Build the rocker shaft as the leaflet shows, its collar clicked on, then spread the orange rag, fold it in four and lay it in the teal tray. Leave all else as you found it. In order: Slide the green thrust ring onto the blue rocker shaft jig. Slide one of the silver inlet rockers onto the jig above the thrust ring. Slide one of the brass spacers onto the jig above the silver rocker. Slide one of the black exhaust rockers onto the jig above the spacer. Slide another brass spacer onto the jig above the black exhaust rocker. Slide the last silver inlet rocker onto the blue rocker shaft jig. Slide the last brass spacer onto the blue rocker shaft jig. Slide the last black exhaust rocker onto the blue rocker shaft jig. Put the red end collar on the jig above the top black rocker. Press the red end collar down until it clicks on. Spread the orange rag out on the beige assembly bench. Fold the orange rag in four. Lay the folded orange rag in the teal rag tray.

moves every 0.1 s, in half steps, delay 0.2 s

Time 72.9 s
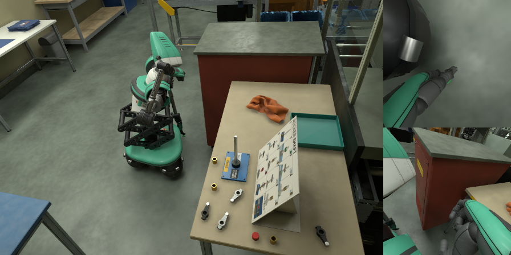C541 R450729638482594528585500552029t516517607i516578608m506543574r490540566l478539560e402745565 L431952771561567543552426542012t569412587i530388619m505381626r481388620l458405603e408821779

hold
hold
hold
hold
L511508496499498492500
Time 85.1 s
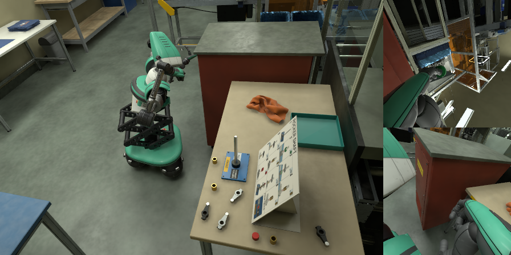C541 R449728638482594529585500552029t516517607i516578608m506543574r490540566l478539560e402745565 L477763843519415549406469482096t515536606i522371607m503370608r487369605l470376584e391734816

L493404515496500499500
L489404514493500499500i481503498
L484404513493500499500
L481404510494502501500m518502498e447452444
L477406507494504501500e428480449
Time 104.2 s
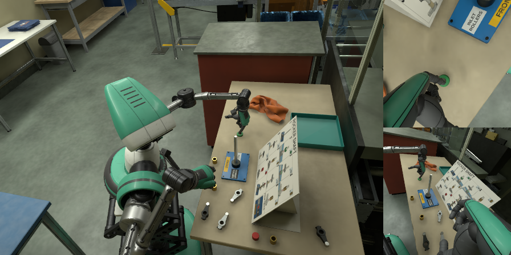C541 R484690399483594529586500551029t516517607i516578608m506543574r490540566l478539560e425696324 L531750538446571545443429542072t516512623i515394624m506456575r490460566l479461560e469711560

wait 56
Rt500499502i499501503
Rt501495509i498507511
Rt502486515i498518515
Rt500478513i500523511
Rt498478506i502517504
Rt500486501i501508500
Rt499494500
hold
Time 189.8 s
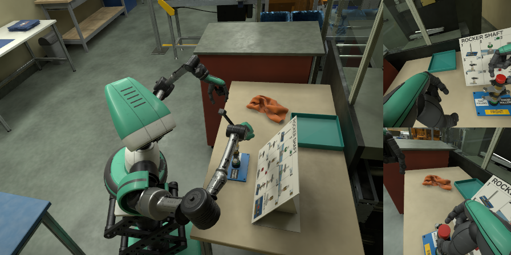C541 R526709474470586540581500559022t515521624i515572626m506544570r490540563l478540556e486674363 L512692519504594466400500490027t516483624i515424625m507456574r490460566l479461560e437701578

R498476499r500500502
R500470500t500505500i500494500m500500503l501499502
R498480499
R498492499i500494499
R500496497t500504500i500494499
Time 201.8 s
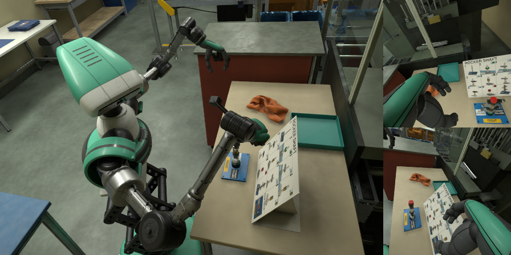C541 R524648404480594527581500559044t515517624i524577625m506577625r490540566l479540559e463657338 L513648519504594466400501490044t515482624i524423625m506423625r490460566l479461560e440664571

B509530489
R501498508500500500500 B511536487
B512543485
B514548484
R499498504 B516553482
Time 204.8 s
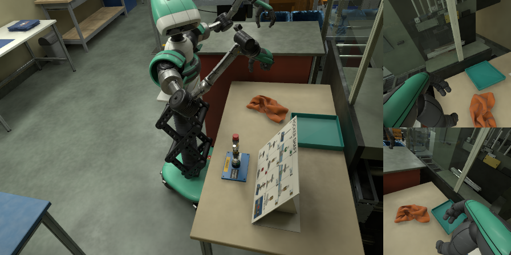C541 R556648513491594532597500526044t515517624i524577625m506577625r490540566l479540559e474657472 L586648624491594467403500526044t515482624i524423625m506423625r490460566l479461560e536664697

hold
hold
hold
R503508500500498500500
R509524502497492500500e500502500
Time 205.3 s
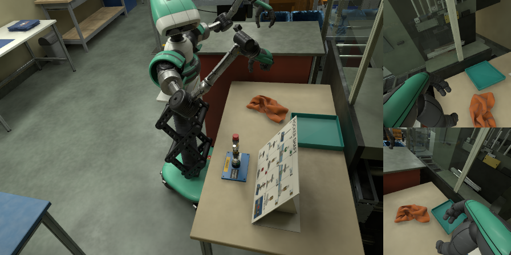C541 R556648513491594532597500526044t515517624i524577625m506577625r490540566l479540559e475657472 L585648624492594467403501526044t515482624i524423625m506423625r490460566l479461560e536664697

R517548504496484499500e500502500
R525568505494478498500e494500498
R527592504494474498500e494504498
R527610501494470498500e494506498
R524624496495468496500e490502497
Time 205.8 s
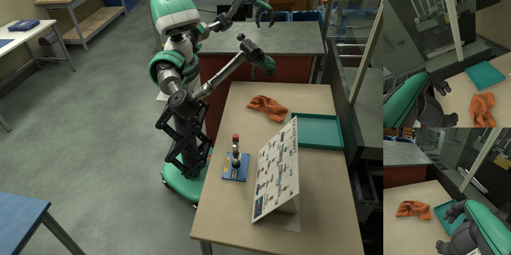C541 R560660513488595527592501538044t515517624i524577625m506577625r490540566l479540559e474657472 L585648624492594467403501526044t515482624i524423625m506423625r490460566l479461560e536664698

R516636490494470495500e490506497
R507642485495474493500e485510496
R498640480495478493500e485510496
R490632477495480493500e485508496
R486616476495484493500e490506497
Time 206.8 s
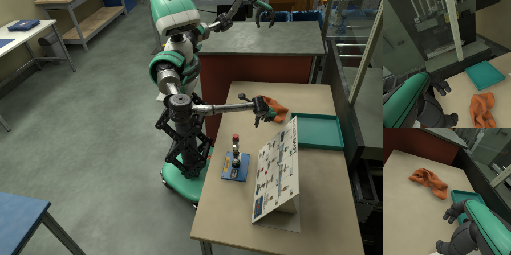C541 R561720505487598513571500570044t515517624i524577625m506577625r490540566l479540559e470661471 L585648623492594467403501526044t515482624i524423625m506423625r490460566l479461560e536664697

hold
hold
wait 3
L502506494502504501500
L505518484503514503500e504500495
L510534469506526505500e506500492
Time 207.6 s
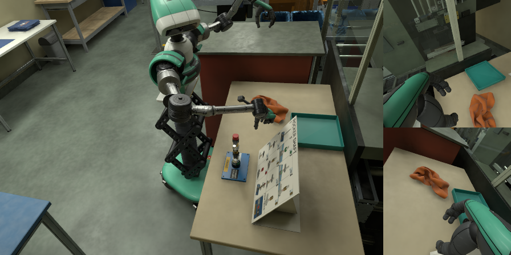C541 R560722505487598512571500571044t515517624i524577625m506577625r490540566l479540559e470661471 L585648624492594467403501526044t515482624i524423625m506423625r490460566l479461560e536664697

L512548456507536508500e511500486
L514564444507546508500e516502480
L516580436504552508500e518502478
L519592433502556507500e520504472
L519602433499558504500e522506466
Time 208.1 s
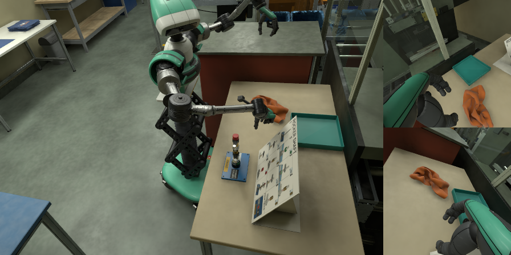C541 R560722505487598512571500571044t515517624i524577625m506577625r490540566l479540559e470660471 L587658615479595476414494550044t515482624i524423625m506423625r490460566l479461560e539664694

L519612435496556502500e521502468
L521620442493552499500e520500470
L526622452493546497500e519500467
L529620464492540491500e518496468
L532618477493532487500e513500472
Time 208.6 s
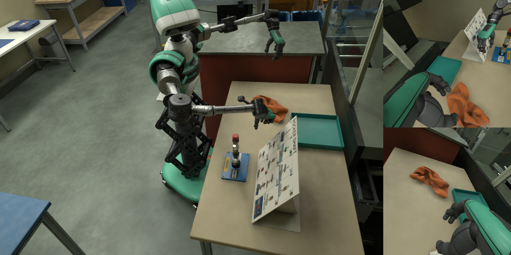C541 R560722505487598512571500571044t515517624i524577625m506577625r490540566l479540559e470661471 L591686598466593490450491586044t515483624i524423625m506423625r490460566l479461560e545665685

L534610489495524483500e510502475
L534596499497520482500e512496476
L534584509499516482500e507496482
L531566512501510483500e507498485
L524544512501506486500e506496489
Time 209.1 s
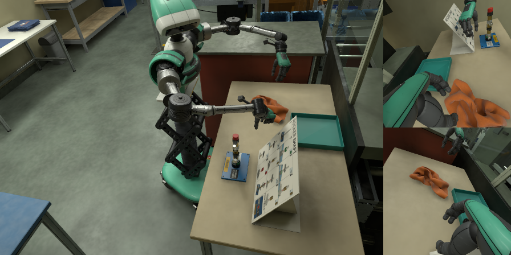C541 R560722505487598512571500571044t515517624i524577625m506577625r490540566l479540559e470660471 L600715593473596495476499597044t515483624i524423625m506423625r490460566l479461560e549664677

L514530509502504491500e502500494
L506510505501502496500e501500498
hold
hold
hold
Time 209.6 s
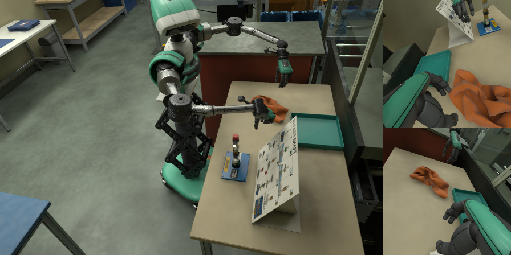C541 R560722505487598512571500571044t515517624i524577625m506577625r490540566l479540559e470660471 L606727595483598497483500598044t515483624i524423625m506423625r490460566l479461560e550664674

R500480490498504496500 L475508503501508496500t500501500m500499500
R502460478495508493500 L449518505502516491500
R506448458492510491500 L428528509502522488500
R508450439489512491500 L420534510500526487500e478504544
R511464424488514490500 L421546508499528486500e478506539
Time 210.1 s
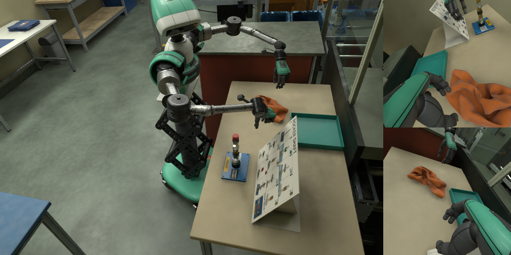C541 R561718502490599511573500569044t515517624i524577625m506577625r490540566l479540559e467660470 L601729596486599499488500599045t515483624i524423625m506423625r490460566l479461560e548664678

R513478420488512490500 L430554507499526486500
R513492430491510492500 L445568507500522490500
R510492449494508495500 L463570504499518492500
R504498473 L479562504
L489548501500504497500
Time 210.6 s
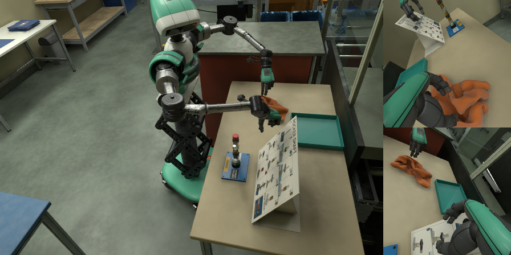C541 R564709484499600502580499560044t515517624i524577625m506577625r490540566l479540559e464658470 L582741598498600500511500599045t515483624i524423625m506422625r490460566l479461560e543667687

L496536502
L499530502
L500518500e503502493
hold
L501498498500500500500
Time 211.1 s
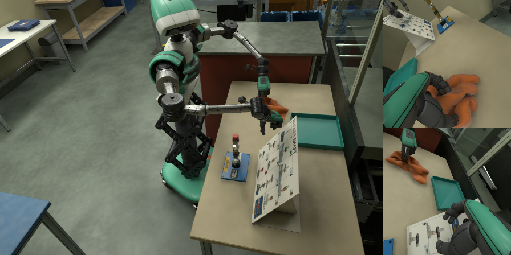C541 R565709480500600501581499559044t515517624i524577625m506577625r490540566l479540559e463658470 L580754599501600500516500599045t515483624i524423625m506422625r490460566l479461560e543673686

hold
Lt500497500i500502500m500503500
Lt500495500i500505500m500505500
Lt500495500
Lt500496500i500505500m500505500
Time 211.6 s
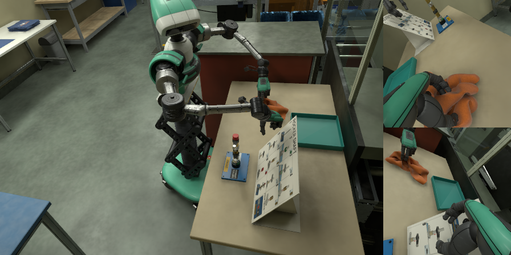C541 R565709480500600501581499559044t515517624i524577625m506577625r490540566l479540559e463658470 L580755599500600500516500599042t515482624i524424625m506424625r490460566l479461560e543673685

Lt500496500i500504500m500505500
Lt500496500i500504500m500505500
Lt500496500i500505500m500505500
Lt500496500m500505500
Lt500496500i500505500m500505500
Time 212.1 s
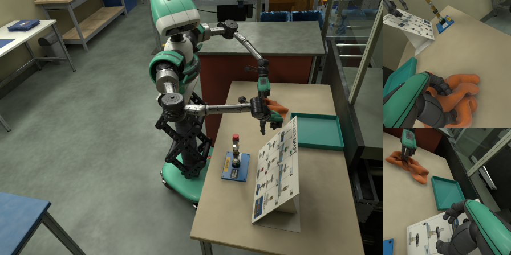C541 R565709480500600501581499559044t515517624i524577625m506577625r490540566l479540559e463658470 L580755599500600500516500599028t515475624i524432625m506432625r490460566l479461560e543673685

Lt500495500i500505500m500505500
Lt500495500i500505500m500505500
Lt500495500i500505500m500505500
Lt500495500i500505500m500505500
Lt500495500i500505500m500505500
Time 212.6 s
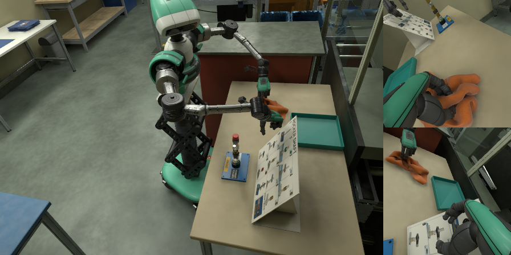C541 R565709480500600501581499559044t515517624i524577625m506577625r490540566l479540559e463658470 L580755599500600500516500599014t515468625i524439625m506440625r490460566l479461560e543673685

Lt500495500i500505500m500505500
Lt500495500i500506500m500505500
Lt500495500i500506500m500505500
Lt500494500i500507499m500506500
Lt500492499i499506498m500506499
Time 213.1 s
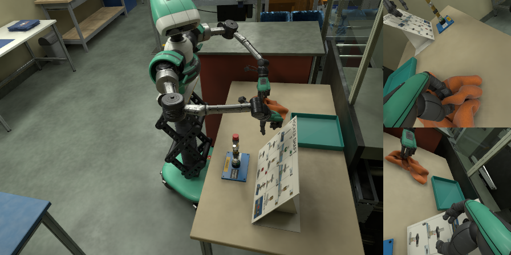C541 R565709480500600501581499559044t515517624i524577625m506577625r490540566l479540559e463658470 L580755599500600500516500599000t515462625i524447626m506447626r490460566l479461560e543673685

Lt500492498m499504498
Lt501484495i498506498m499508496r500500498l500500498
Lt503477492i497508497m498511494r500500497l501500497
Lt503475491i497509496m499512493r500500497
Lr500500497l501499497
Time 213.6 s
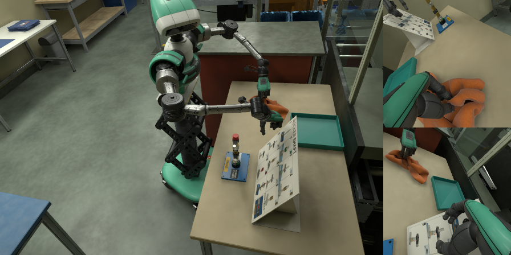C541 R565709480500600501581499559044t515517624i524577625m506577625r490540566l479540559e463658470 L580755599500600500516500599000t514463626i524452625m507449627r490460565l479461559e543673685

Lr500500497
Lm496512494r500500497l500500498
L500496500r500500497l500500498
L499472494499498502500l500500498
L497444487r500499497l500499498
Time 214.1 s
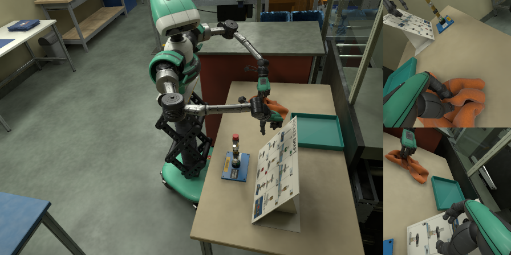C541 R565709480500600501581499559044t515517624i524577625m506577625r490540566l479540559e463658470 L580755599500600500516500599000t513462626i525452625m507449627r490460560l479460555e543673685

L495418481499496502500l500499498
L496404476497494500500e501458508
L497396469494486501500r499499499l500499499
R500498500 L493398464493480502500l500499499
L492398460492478501500r499499499
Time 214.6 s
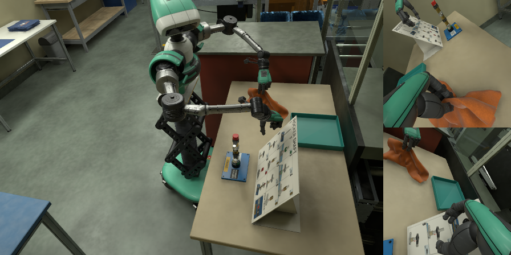C541 R565709480500600501581499559044t515517624i524577625m506577625r490540566l479540559e464658470 L579737594500600498511502599000t513461626i525452625m505449627r491459557l479459552e543666687

L493400458492478501500r500498499e500458500
L494400457492476501500e502454494
L492402452490476500500e503454490
L490404448490476500500
L492406447491478498500
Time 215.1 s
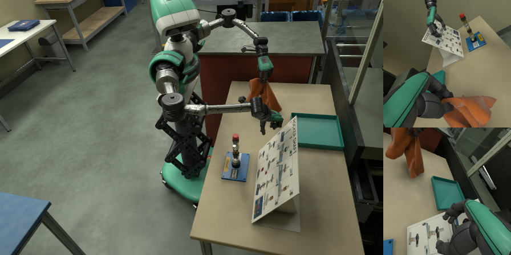C541 R565709480500600501581499559044t515517624i524577625m506577625r490540566l479540559e464658470 L577710583501600491490509599000t513461626i525452625m505449627r490457556l478458551e543655688

L490406446491478498500
L489408444491476498500e506450467
L488410442491476498500e505444463
L489410440491476498500e504446457
L489412437493476497500e502442450
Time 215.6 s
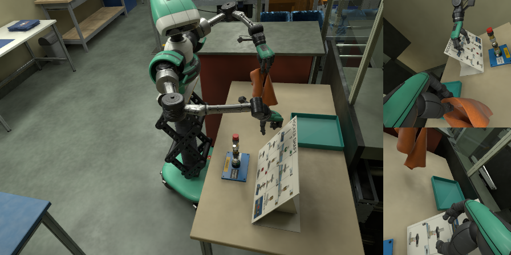C541 R565709480500600501581499559044t515517624i524577625m506577625r490540566l479540559e464658470 L575686568505599484470517594000t513461626i525452625m505449627r490457556l478458551e544643682

L488414436491478495500e499444448
L487414433491478495500e495444442
L487418433491476495500e493446435
L487420427491476495500e488446429
L486422425492476494500
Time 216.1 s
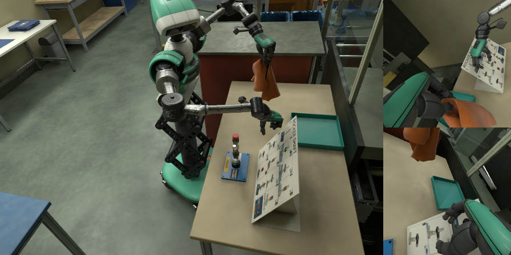C541 R565709480500600501581499559044t515517624i524577625m506577625r490540566l479540559e464658470 L572663551512597478451525584000t513461626i525452625m505449627r490457556l478458551e545629669

L485426423494476495500
L485432423494478495500
L487448433494482495500
L490462448495486493500e475474441
L496478473498492496500
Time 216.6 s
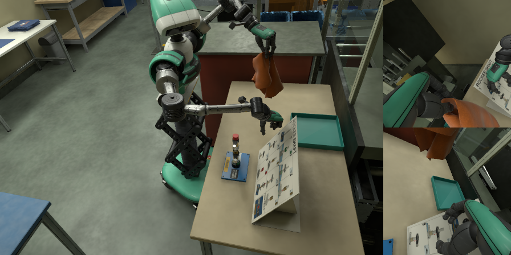C541 R565709480500600501581499559044t515517624i524577625m506577625r490540566l479540559e464658470 L569644531521595476436532570000t513461626i525452625m505449627r490457556l478458551e540616648

hold
hold
hold
hold
hold
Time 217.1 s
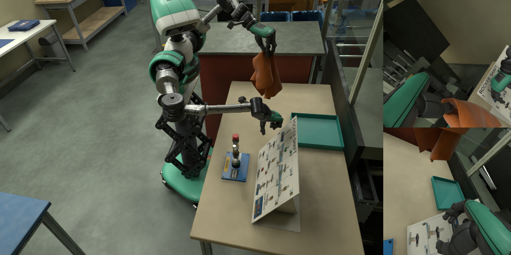C541 R565709480500600501581499559044t515517624i524577625m506577625r490540566l479540559e464658470 L569640526524594476434534567000t513461626i525452625m505449627r490457556l478458551e537613640

hold
hold
hold
hold
hold
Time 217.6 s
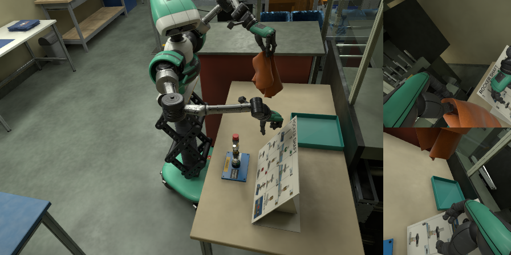C541 R565709480500600501581499559044t515517624i524577625m506577625r490540566l479540559e464658470 L569640526524594476434534567000t513461626i525452625m505449627r490457556l478458551e537613640

hold
hold
hold
hold
hold
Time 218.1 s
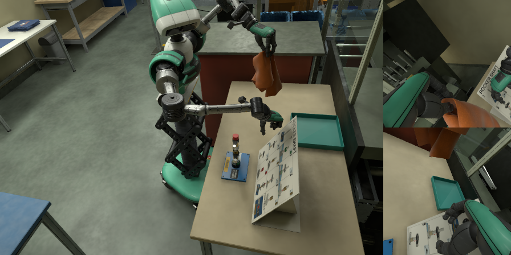C541 R565709480500600501581499559044t515517624i524577625m506577625r490540566l479540559e464658470 L569640526524594476434534567000t513461626i525452625m505449627r490457556l478458551e537613640

hold
hold
hold
hold
hold
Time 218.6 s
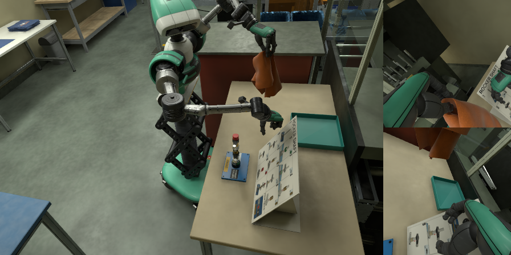C541 R565709480500600501581499559044t515517624i524577625m506577625r490540566l479540559e464658470 L569640526524594476434534567000t513461626i525452625m505449627r490457556l478458551e537613640

hold
hold
hold
hold
hold
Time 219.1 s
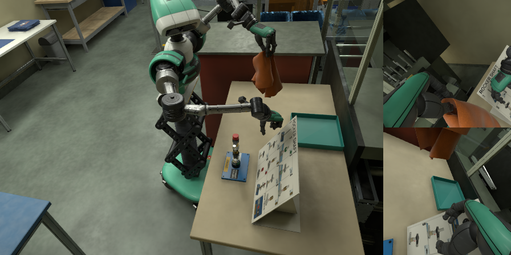C541 R565709480500600501581499559044t515517624i524577625m506577625r490540566l479540559e464658470 L569640526524594476434534567000t513461626i525452625m505449627r490457556l478458551e537613640

hold
hold
hold
hold
hold
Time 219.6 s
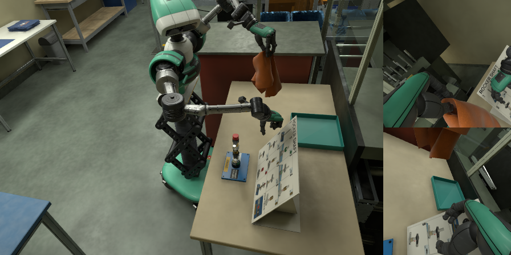C541 R565709480500600501581499559044t515517624i524577625m506577625r490540566l479540559e464658470 L569640526524594476434534567000t513461626i525452625m505449627r490457556l478458551e537613640

hold
hold
hold
hold
hold
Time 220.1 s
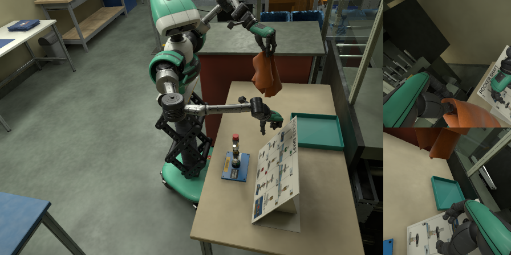C541 R565709480500600501581499559044t515517624i524577625m506577625r490540566l479540559e464658470 L569640526524594476434534567000t513461626i525452625m505449627r490457556l478458551e537613640

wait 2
L500530500
L500562500
L500590500e515518504
L500602500e516520500
L500610500e518526497
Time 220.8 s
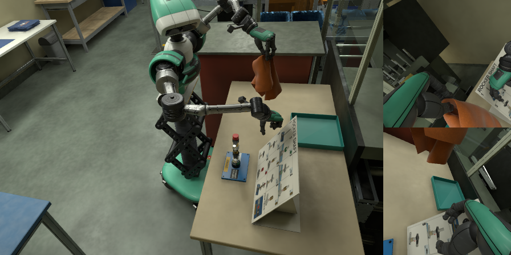C541 R565709480500600501581499559044t515517624i524577625m506577625r490540566l479540559e464658470 L568647526524594476434534567000t513461626i525452625m505449627r490457556l478458551e538614640

L500612500e519530492
L500612500
L500610500
L500610500e522546482
R501500506 L501610506500498500500e519546482
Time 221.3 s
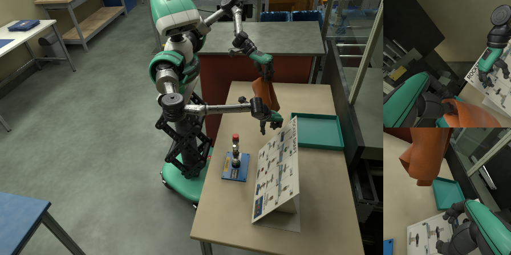C541 R565709480500600501581499559044t515517624i524577625m506577625r490540566l479540559e464658470 L569675526524594476434534567000t513461626i525452625m505449627r490457556l478458551e543622639

R508504525498494499500 L506596528503494503500e518540499
R518508551498486499500 L513580554505488507500e516530521
R526518575499480502500 L523554580507482508500e512514543
R531530589499476502500 L526538598508480509500e507506558
R531540592500474500500 L526530604508478512500e503498567
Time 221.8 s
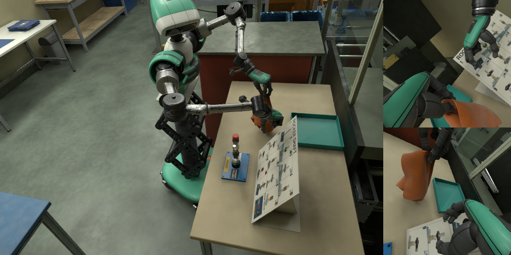C541 R566710485501600500578499563044t515517624i524577625m506577625r490540566l479540559e466658470 L570701531523595478430531564000t513461626i525452625m505449627r490457556l478458551e548632638

R531546589500474500500 L526528604510478513500e498496566
R530550586500474500500e561512524 L525528603510478513500e495496563
R530550586501474498500e563514528 L526530601508478512500e494502565
R529550585501474498500e563518533 L526540595508480512500e495512560
R529554585500474500500 L524554591508482512500e498522550
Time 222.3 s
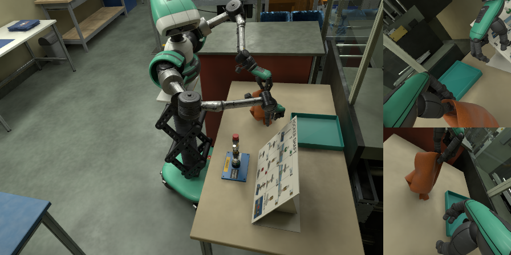C541 R575721509500600500561501579044t515517624i524577625m506577625r490540566l479540559e481661475 L577711558516598489416520551000t513461626i525452625m505449627r490457556l478458551e549633655

R530550586498474499500 L522564584507482511500
R532546588498474499500 L521574579504484511500e502552548
R531540589500474500500 L519580575504484511500e502562545
R531532589501474498500 L519582572505484509500e501570547
R525522577501478498500 L517578568504486508500
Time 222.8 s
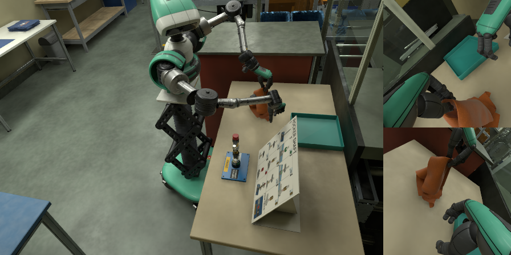C541 R583734531500600499541501591044t515517624i524577625m506577625r490540566l479540559e498667485 L582725582507600496408508537000t513461626i525452625m505449627r490457556l478458551e549640670

R520508558500484497500 L516570562502488507500e491552536
R509504530500492500500 L511554550502492504500e490544531
R502500510 L508534535e491530524
L503518518500498500500
hold
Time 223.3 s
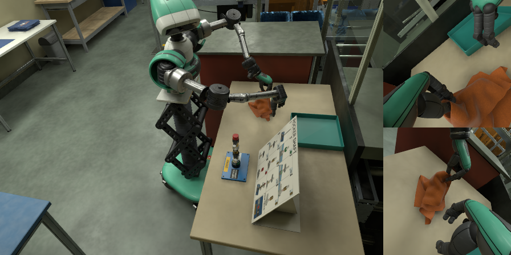C541 R589739549500600500524500597044t515517624i524577625m506577625r490540566l479540559e510671498 L587744599500600500404500526000t513461626i525452625m505449627r490457556l478458551e547655680

hold
hold
R497474487500504500500 Lt504478492i496508497
R491446472500510500500 Lt503488496i498500500m501503497r500501502l500501501
R485426455498516499500e465454454 Lt502507499i500486502m502486499r500501503l500501503
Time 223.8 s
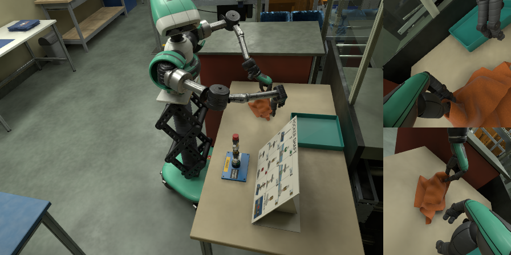C541 R589739549500600500525500597044t515517624i524577625m506577625r490540566l479540559e510671498 L587747601500600500403500526000t513461626i525452625m505449627r490457556l478458551e547657682

R478420441500518500500e456452449 Lt502520499i501475501m502476500r500502508l501503506
R475422429500518500500e451460450 Lt502524499i500475500m501479499r500501505l501502507
R472434420502518501500e448470453 Lt500516499i499483498m500487499
R471440415502518501500 Li499492498r500500502
R469446411500518500500 L501498496t500501500
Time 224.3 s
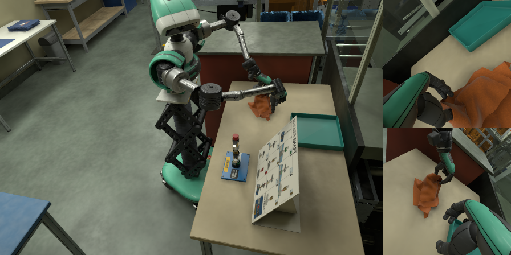C541 R585722536501600499537500593044t515517624i524577625m506577625r490540566l479540559e500662487 L587747601500600500403500526032t515477625i525431627m507428626r490459563l479461557e547657681

R469452408500518500500 L498490477r500500502
R469456405499518502500 L494484454
R468460402500518503500e448484476 L491480431r500501501
R468464402502518501500e448486478 L490482417r500501501
R468468402500518500500e448490481 L491488410501498498500
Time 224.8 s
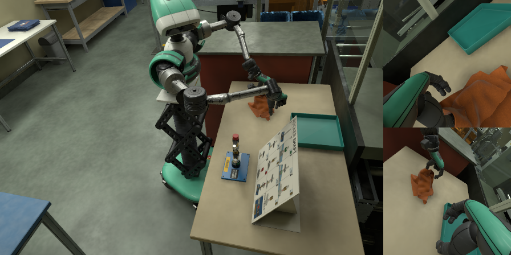C541 R576707510501600499554500584044t515517624i524577625m506577625r490540566l479540559e482656475 L586745595500600500403500525045t515483624i524423625m506423625r490459565l479461559e550657675

R469472405500518500500 L488500410i500501500
R472476420499514502500 L488514413
R479484440499510502500 L490530420500500500500e510524415
R490492468 L494548438e504530428
R496496489500502500500 L497560456e499538448
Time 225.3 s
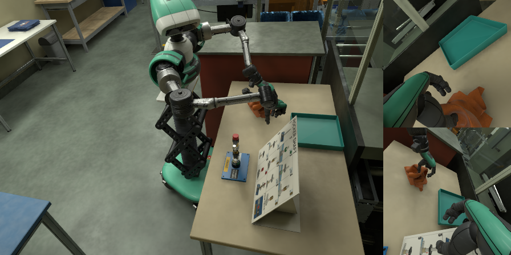C541 R568700488501600500565500576044t515517624i524577625m506577625r490540566l479540559e472655472 L584744574500600500403500525044t515483624i524424625m506423625r490460566l479461559e554659658

L498556477e498536465
L499544492
L500534500
L500528500
L500518500
